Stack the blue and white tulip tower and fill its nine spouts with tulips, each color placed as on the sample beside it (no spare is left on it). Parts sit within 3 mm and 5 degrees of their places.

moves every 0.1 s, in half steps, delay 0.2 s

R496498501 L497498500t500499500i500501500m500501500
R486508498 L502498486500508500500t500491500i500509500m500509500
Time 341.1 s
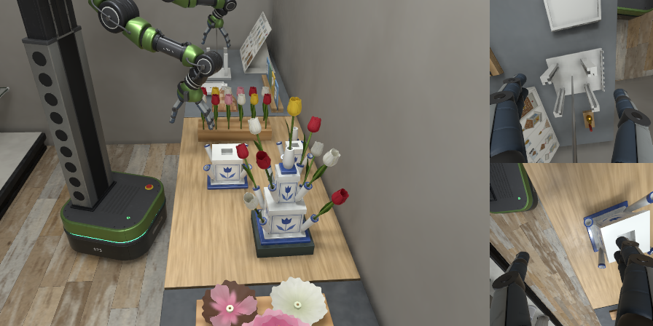C535 R456671552500600500598500479126t500425646i512574647m488574647e397586577 L464671782500600500402500521126t500575645i512426647m488426647e407595738

R469526496500504500500 L510496464497520500500t500488500i500512500m500512500
R447548490501506502500 L522496433494536499500t500489500i500511500m500511500
R427566488501508502500 L531494406493550498500t500489500i500511500m500511500
R411580485501510502500 L539492384492562499500t500489500i500511500m500511500
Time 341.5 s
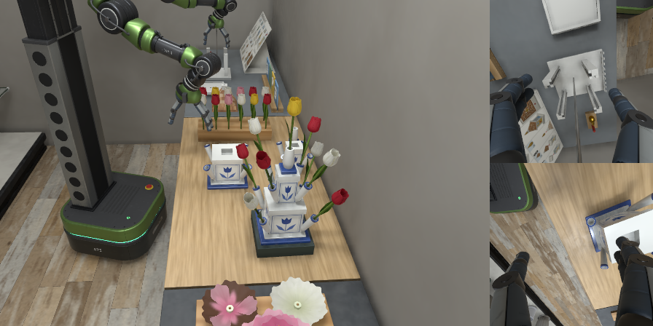C535 R453675551499600500597501478126t500425646i512574647m488574647e395588577 L466671778500600499404500529109t500564646i512438647m488438647e407596736

R399588484501512502500 L541490370490570497500t500489500i500511500m500511500
R393590486502512499500 L544486363490574497500t500499500i500500499m500500499
R395586488502512499500 L540486358490576497500t500492500i500506500m500506500
R403576492499510498500 L537484358492578496500t500497500i500504500m500504500
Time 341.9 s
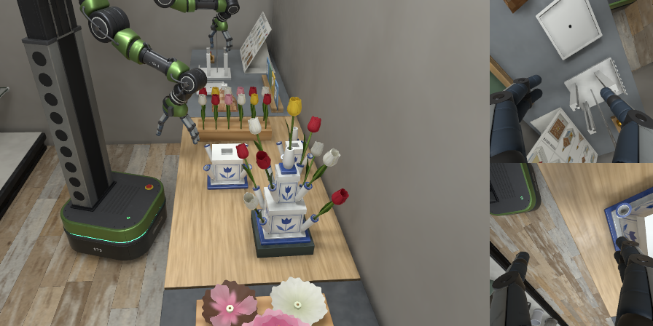C535 R438688549499600501596502472126t500425646i512574647m488574647e385596577 L473670758500600494421503562087t500553646i512449647m488449647e405600725

R418564495499510498500 L536482359491578495500i500505500m500505500
R441544495 L533480359491578495500t500494500i500505500m500505500
R466524498500504500500 L532480357492576493500t500485499i500512500m500512500
L529478357494578495500t500497500i500503500m500503500
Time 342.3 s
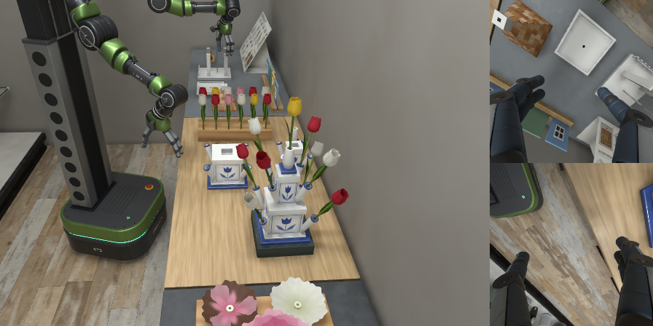C535 R424700548500600501594501467126t500425646i512574647m488574647e375602578 L479668735498599490455508589078t500548646i512453647m488453647e402603715

L527478358494578495500t500505500i500497500m500497500
L526474356495578494500
L523474356495576494500
L520472356494576492500
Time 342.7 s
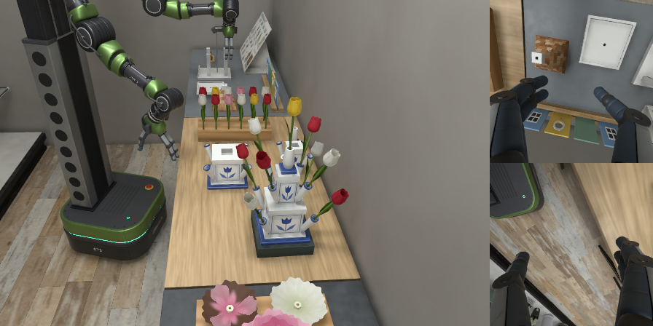C535 R423701548499600501594501466126t500425646i512574647m488574647e374602578 L484664712496599488497512599075t500547646i512455647m488455647e400604707

L517472358494576492500
L514470358495578491500
L513470356495578491500
L512468355495576491500
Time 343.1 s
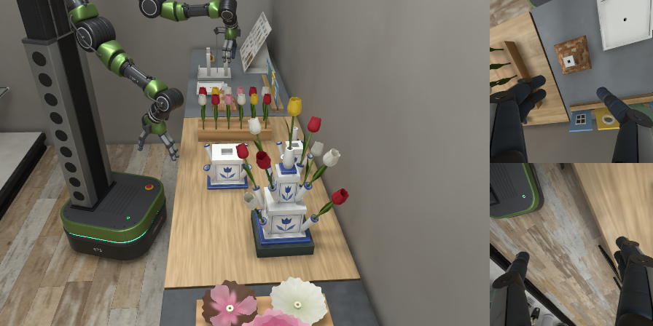C535 R423701548499600501594501466126t500425646i512574647m488574647e374603578 L487660689494599488539513591077t500548646i512454647m488454647e399604700

L510468356497576490500
L508468360497574490500
L506468367499572488500
L503472382497562490500
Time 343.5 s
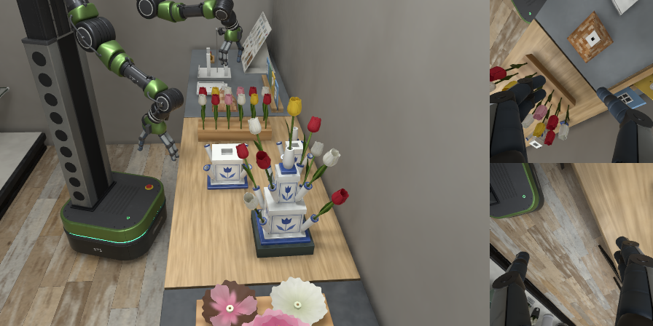C535 R423701547499600501594501466126t500425646i512574647m488574647e374603578 L489655665494599489574511566077t500548646i512454647m488454647e399603692

L502474400498552491500
L500482432498536494500
L499488463499522496500
hold
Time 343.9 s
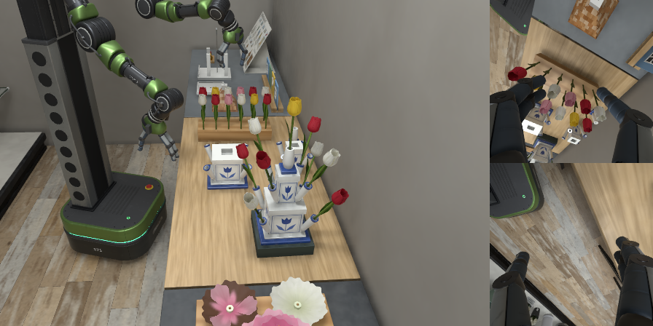C535 R423701547499600501594501466126t500425646i512574647m488574647e374603578 L490651648496599490591508540077t500548646i512454647m488454647e400601687

hold
hold
L497500502
hold
hold
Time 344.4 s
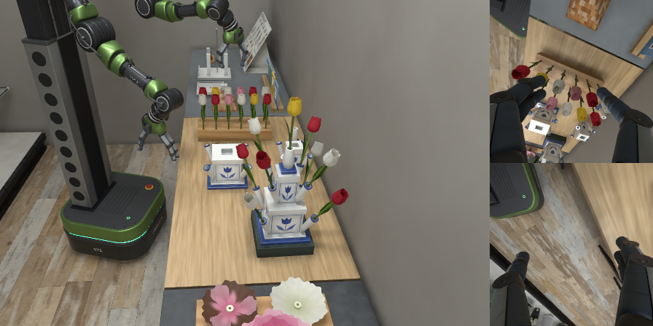C535 R423701547499600501594501466126t500425646i512574647m488574647e374603578 L490651646496599490593507536077t500548646i512454647m488454647e400601686

R495496504 L495498504
hold
hold
hold
hold
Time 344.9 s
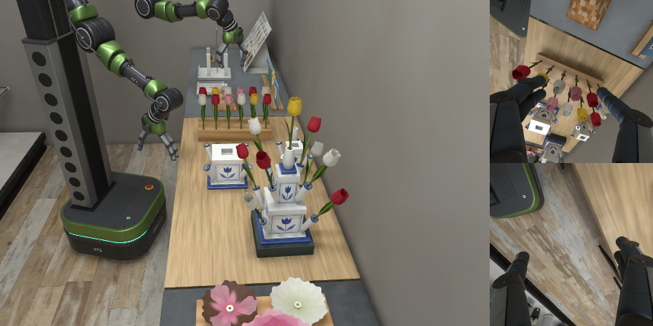C535 R422701548499600501594501466126t500425646i512574647m488574647e374603579 L490651646496599490593507536077t500548646i512454647m488454647e399602686

B501499500
B506495498
B514488494
B524480490
B533473487
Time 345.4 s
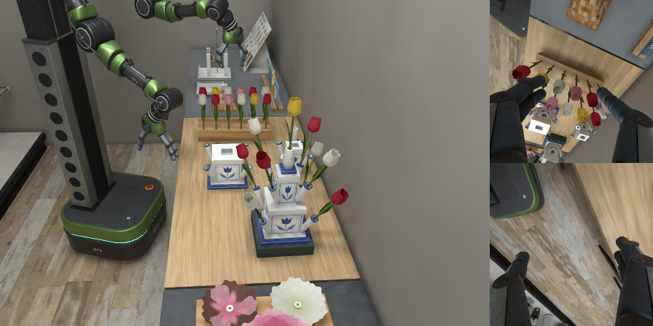C535 R423700546499600501594501466126t500425646i512574647m488574647e375603576 L490650645497599490593507536077t500548646i512454647m488454647e402601683

B540467485
B546462483
B549458481
B550457480
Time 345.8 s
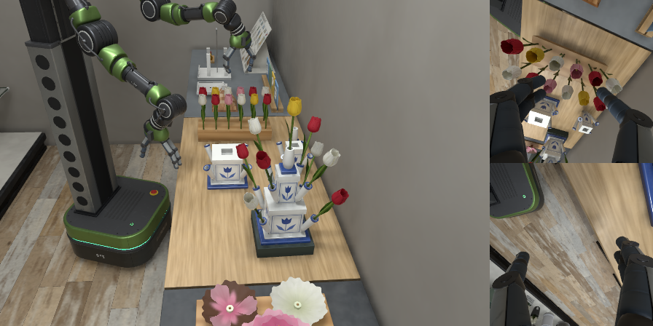C535 R430701528499600501592501462126t500425646i512574647m488574647e385603557 L502651623496599490595507532077t500548646i512454647m488454647e415601664

B549458480
B546461482
B541465484
B535471486
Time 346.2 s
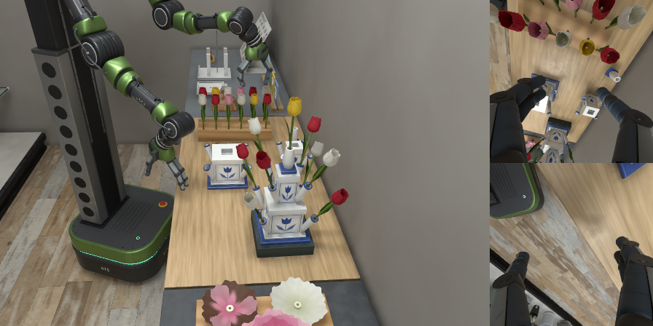C535 R439701499499600502590501457126t500425646i512574647m488574647e394603533 L516651590495599491596507526077t500548646i512454647m488454647e431602637

B528477489
B519485492
B509493496
B506497498
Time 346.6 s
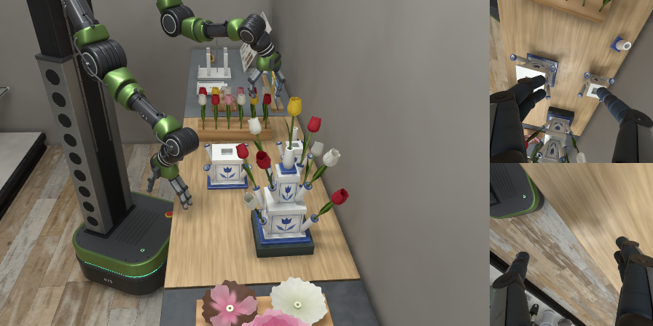C535 R444701481499600502588501453126t500425646i512574647m488574647e399603518 L524651569495599491597507523077t500548646i512454647m488454647e440602621

B513496497
B525492494
B536488491
B543485489
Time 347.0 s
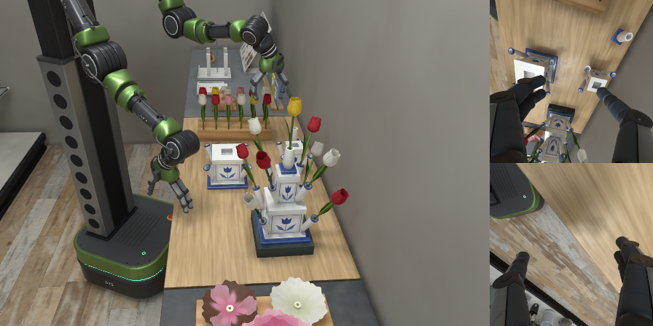C535 R445700478500600501588500452126t500425646i512574647m488574647e403603514 L525649566496599490597506522077t500548646i512454647m488454647e445602616

B547484488
B545485488
B540487489
B532489491
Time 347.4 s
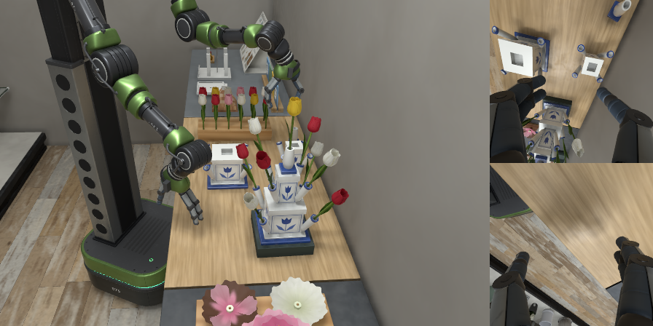C535 R457701462499600502586502450126t500425646i512574647m488574647e416603500 L541651546494599491598507519077t500548646i512454647m488454647e461601601

B522493494
B510497497
hold
hold
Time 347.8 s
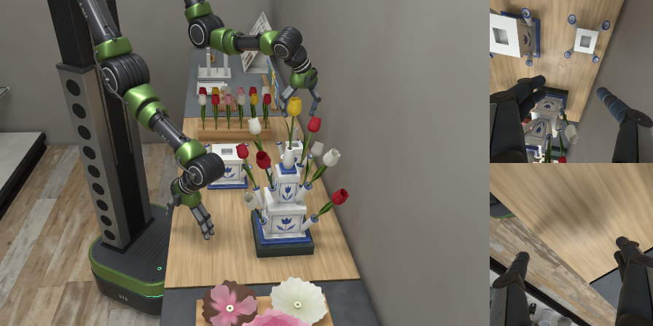C535 R463701452499600502585501448126t500425646i512574647m488574647e421604493 L549651535494599491598507516077t500548646i512454647m488454647e468602593

hold
hold
hold
hold
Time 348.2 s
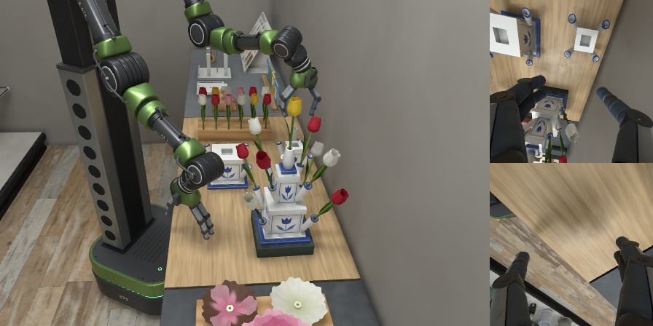C535 R462700453500600501585501448126t500425646i512574647m488574647e421603493 L548650535495599491598507516077t500548646i512454647m488454647e468602593

hold
hold
hold
L501514517499502498500
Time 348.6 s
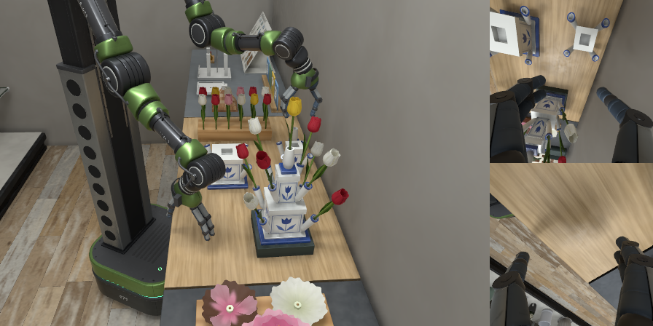C535 R463701452499600502585501448126t500425646i512574647m488574647e421603493 L549651535494599491598507516077t500548646i512454647m488454647e468602593

L505536529
L508560547498504497500
L509576558495504496500
L512588569494506495500
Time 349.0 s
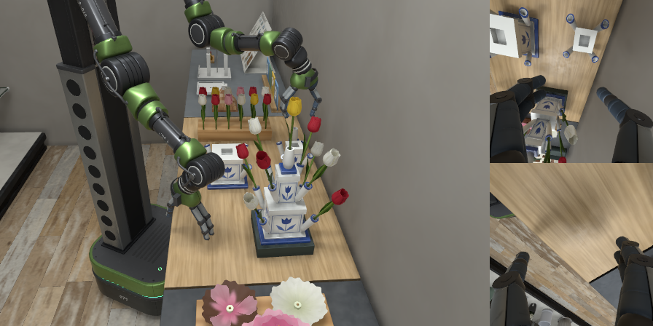C535 R463701452500600502585501448126t500425646i512574647m488574647e421603493 L549654537495599491599506516077t500548646i512454647m488454647e467603595

L511596577494506492500
L506598574494506492500
L498594562494504489500
L494584542
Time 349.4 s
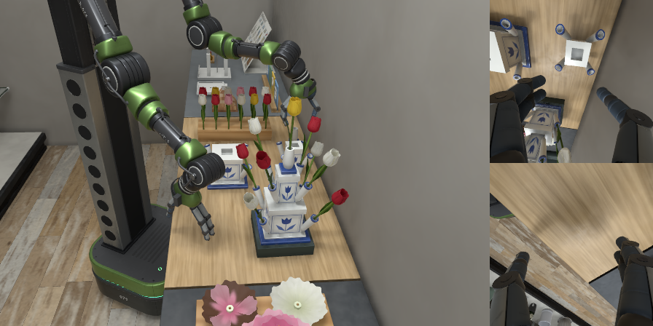C535 R463701452500600502585501448126t500425646i512574647m488574647e421603493 L552668548497599488599504512077t500548646i512454647m488454647e464607602

L496572521498502494500
L498546507
hold
L498508501
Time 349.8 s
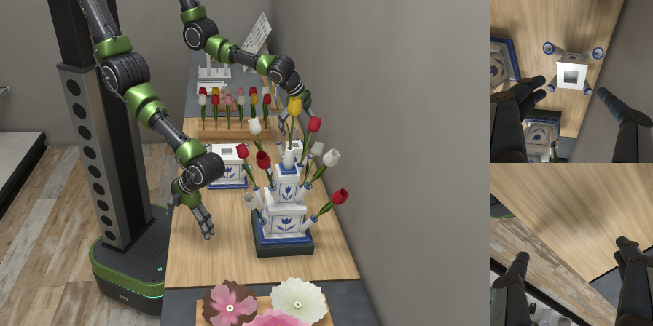C535 R463701452500600501585501448126t500425646i512574647m488574647e422603493 L551682554501599486599501511077t500548646i512454647m488454647e462608605

hold
hold
hold
hold
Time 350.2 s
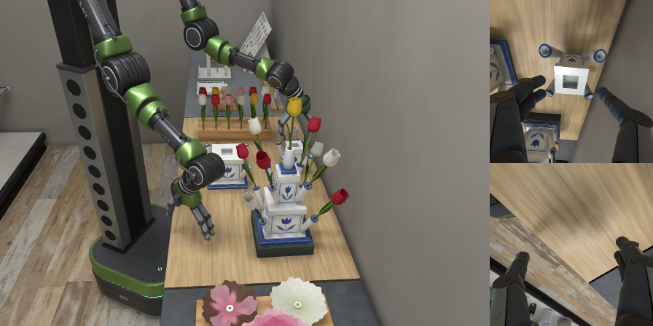C535 R463701452500600502585501448126t500425646i512574647m488574647e421603493 L551684554501599486599500510077t500548646i512454647m488454647e462608605

hold
hold
L501496502
hold
L501496502
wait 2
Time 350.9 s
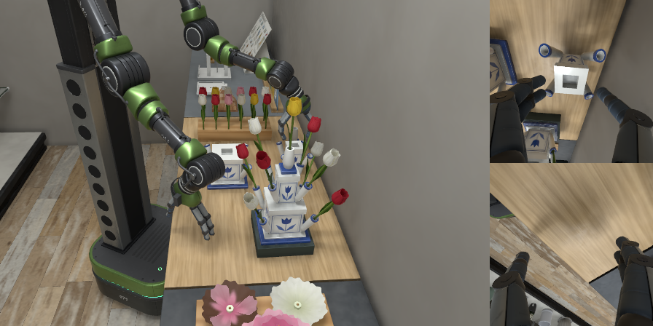C535 R463701452500600502585501448126t500425646i512574647m488574647e422603493 L552683554501599486599500510077t500548646i512454647m488454647e462608605

L497510500
L499524498
L498538497
L498542497
L498542497
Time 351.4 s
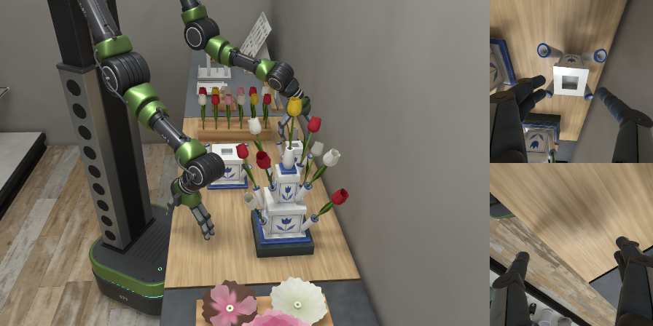C535 R463701452500600502585501448126t500425646i512574647m488574647e421603493 L552687553501599486599500510077t500548646i512454647m488454647e463607604

L498536497499500498500
L499522498
hold
hold
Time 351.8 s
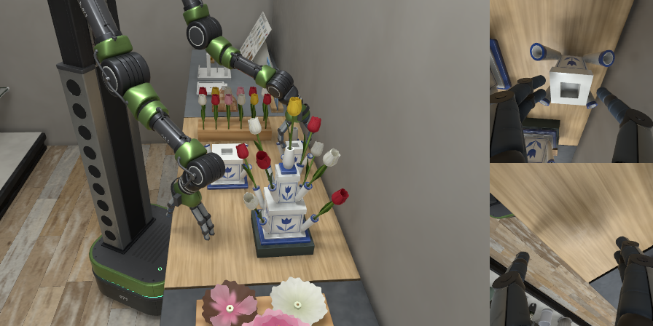C535 R463701452499600502585501448126t500425646i512574647m488574647e421603493 L552693553502599486599500510077t500548646i512454647m488454647e465606603

L497500502
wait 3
Lt500497500i500504500m500504500
Lt500496500i500505500m500505500
Lt500496500i500505500m500505500
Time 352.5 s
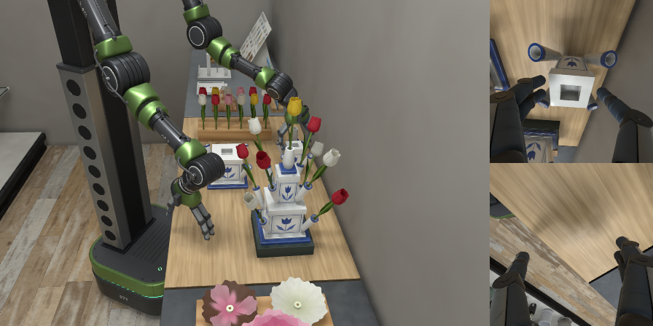C535 R463701452499600502585501448126t500425646i512574647m488574647e421603493 L552693553502599486599500510076t500548646i512454647m488454647e465606603

Lt500496500i500505500m500505500
Lt500496500i500505500m500505500
Lt500495500i500505500m500505500
Lt500495500i500505500m500505500
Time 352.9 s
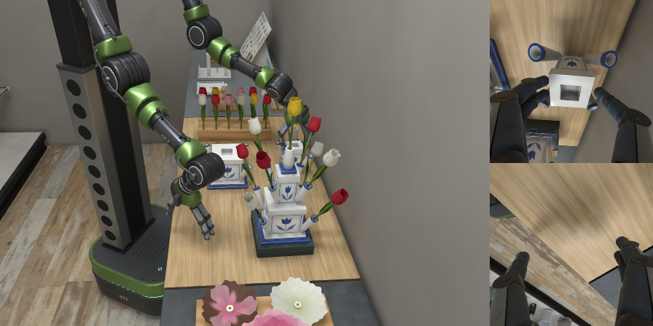C535 R463701452500600502585501448126t500425646i512574647m488574647e421603493 L552693553502599486599500510065t500543646i512460647m488460647e465606603

Lt500495500i500505500m500505500
Lt500495500i500505500m500505500
Lt500496499i500503499m500503499
Lt500488497i500509498m500509498
Lt500480495i500515497m500515497
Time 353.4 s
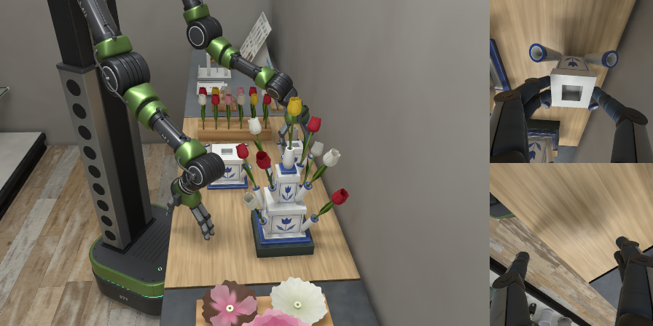C535 R463701452499600502585501448126t500425646i512574647m488574647e421603493 L552693553502599486599500510055t500537645i512464646m488464646e465606603

L500496503t500478495i500518497m500517497
L500480503t500478494i500519496m500519496
L500462507
L502446526498498501500
L501438554t500478495
L500440588495498504500
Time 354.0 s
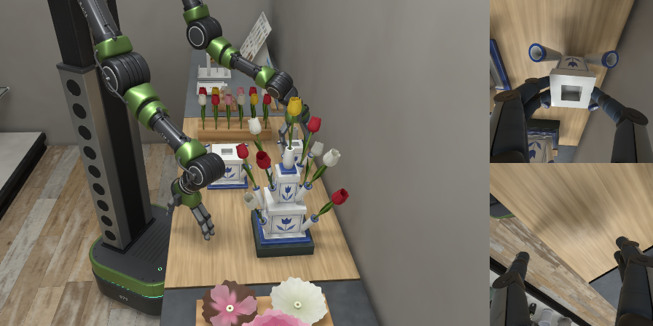C535 R463701452499600502585501448126t500425646i512574647m488574647e421603493 L552691553502599486599500510054t500536645i512465646m488465646e463607604

L492446614495498504500
L479450627494498502500
L459450624
L431444594498500497500
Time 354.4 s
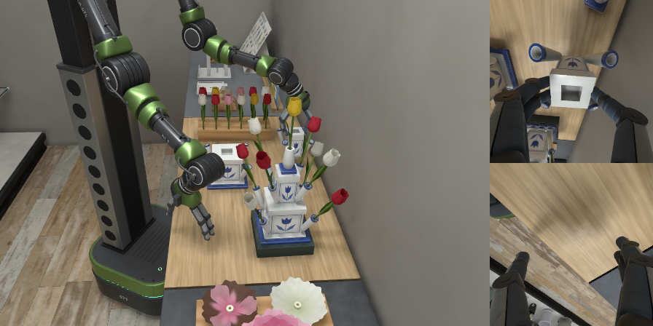C535 R463701452499600502585501448126t500425646i512574647m488574647e421603493 L552682567500599484599502512054t500536645i512465646m488465646e456611613

L404438556500502497500
L388434508502504496500
L383434469503504498500
L387438438504504499500
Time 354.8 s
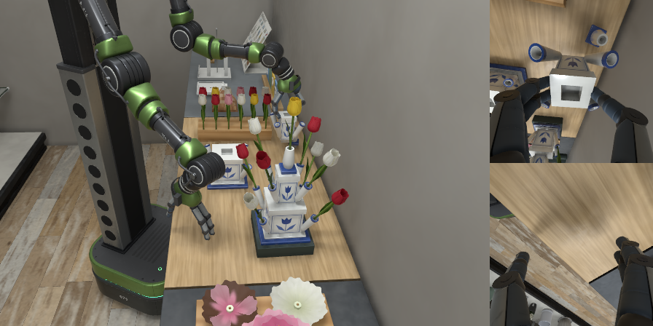C535 R463701453499600501585501448126t500425646i512574647m488574647e422603493 L541673581501598482599501512054t500536645i512465646m488465646e440615621

L392444422
L398450410504502502500
L401456404504502502500
L402460402
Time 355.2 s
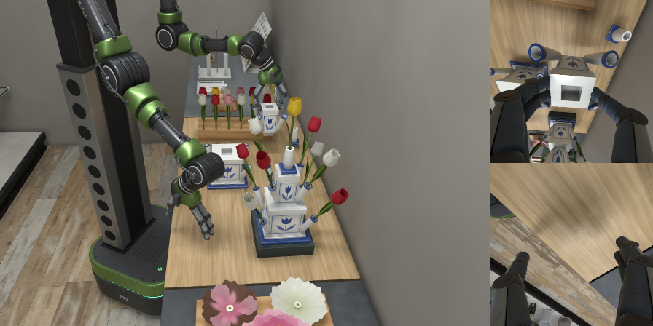C535 R463701452500600502585501448126t500425646i512574647m488574647e422603492 L523663572502599485600499510054t500536645i512465646m488465646e431615625

L400462400501502502500
L398466400500502500500
L397474402
L405490412498502501500
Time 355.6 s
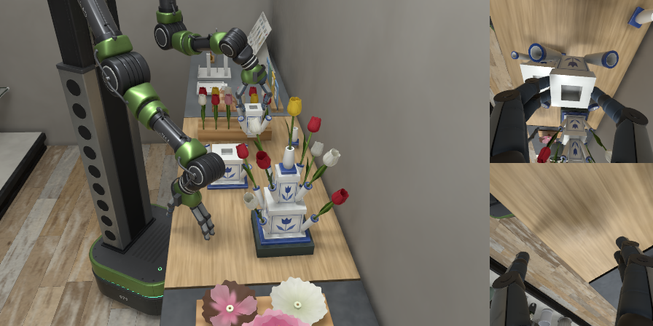C535 R463701452499600501585501448126t500425646i512574647m488574647e422603492 L507657556502599487600500509054t500536645i512465646m488465646e431615625

L416506426498502501500
L438524449
L461534469498502501500
L480528487
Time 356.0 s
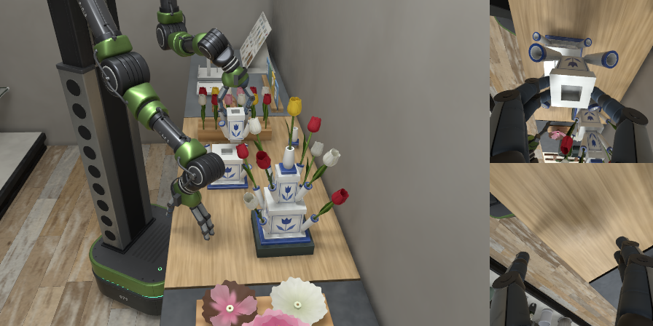C535 R463701452499600502585501448126t500425646i512574647m488574647e422603492 L492656542502599487600499508054t500536645i512465646m488465646e432615623

L492516496
hold
hold
hold
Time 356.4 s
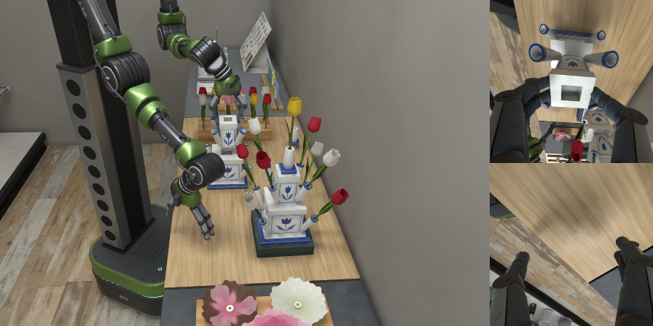C535 R463701452499600502585501448126t500425646i512574647m488574647e422603492 L489661539501599486600500507054t500536645i512465646m488465646e432615622

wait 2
L497502502
L495506504
L494512505
L494512505
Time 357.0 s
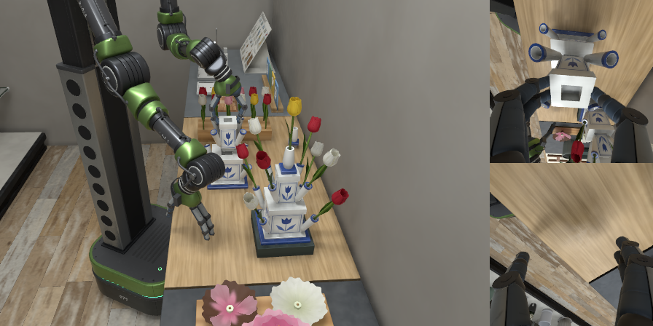C535 R463701452500600502585501448126t500425646i512574647m488574647e422603492 L489661539501599486600500507054t500536645i512465646m488465646e432615623

L495514504
L497512502
L498512501
L498508501
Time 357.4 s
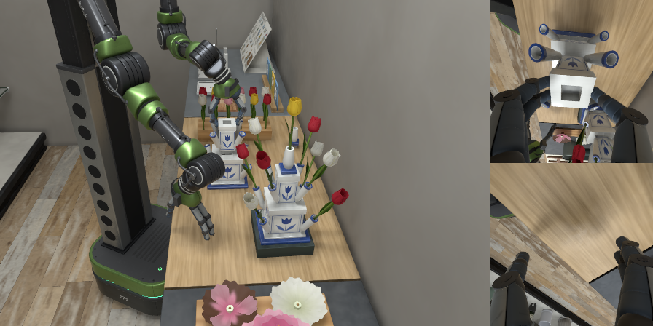C535 R463701452500600502585501448126t500425646i512574647m488574647e422603492 L488664539501599486600500507054t500536645i512465646m488465646e432615623

hold
L498500504
hold
L498498504
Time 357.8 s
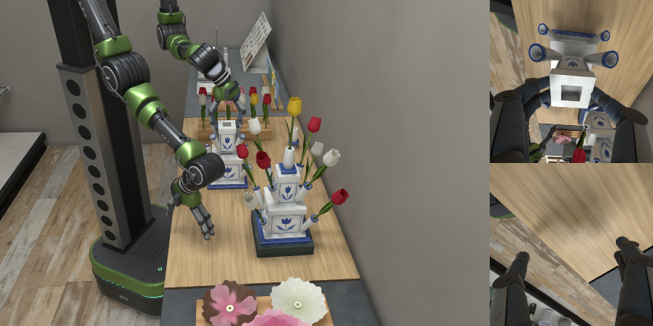C535 R463701452499600502585501448126t500425646i512574647m488574647e422603492 L488665539501599486600500507054t500536645i512465646m488465646e432615623

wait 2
L498502501
L498506501
L498510501
L500510503
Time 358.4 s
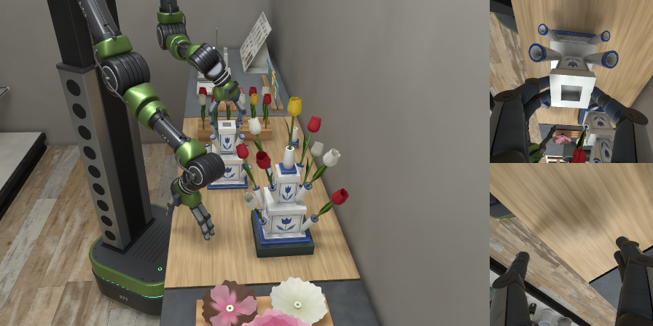C535 R463701452500600502585501448126t500425646i512574647m488574647e422603492 L488666539501599486600500507054t500536645i512465646m488465646e432615623

L500510503
L500508503
hold
hold
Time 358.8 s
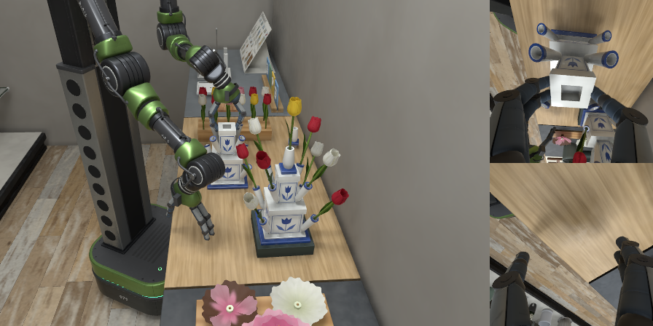C535 R463701452500600502585501448126t500425646i512574647m488574647e422603492 L488668539501599486600500507054t500536645i512465646m488465646e432615623

hold
L497500502t500484497i500515497m500514497
Lt500495499i500505499m500505499
Lt500501500i500499500m500499500
Lt500502500i500498500m500498500
Lt500503500i500497500m500497500
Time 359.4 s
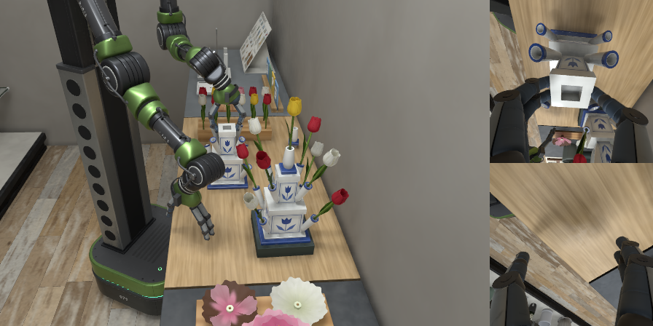C535 R463701452500600502585501448126t500425646i512574647m488574647e422603492 L488669539501599486600500507056t500537645i512464646m488464646e431615623

Lt500504500i500496500m500496500
Lt500510500i500491500m500491500
L500498503
hold
hold
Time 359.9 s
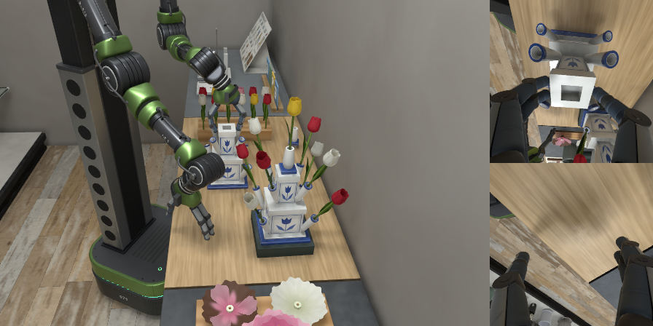C535 R463701452500600502585501448126t500425646i512574647m488574647e422603492 L488669539501599486600500507071t500545645i512457647m488457646e431615623

L500496503
L498482504
L499464508
L505444519
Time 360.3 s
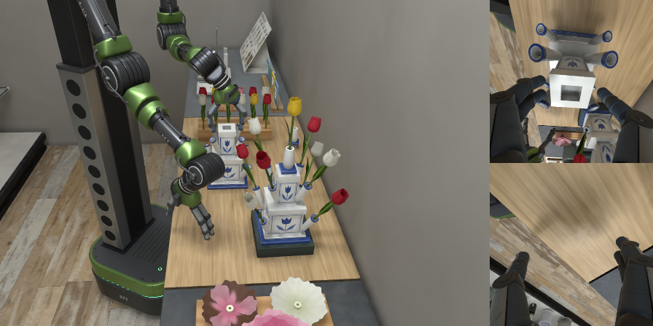C535 R463701452500600502585501448126t500425646i512574647m488574647e422603492 L488668539501599486600500507078t500548645i512454646m488454646e431615623

L514434532498494501500
L538448556500486503500
L562470581498478504500
L581498599498472504500
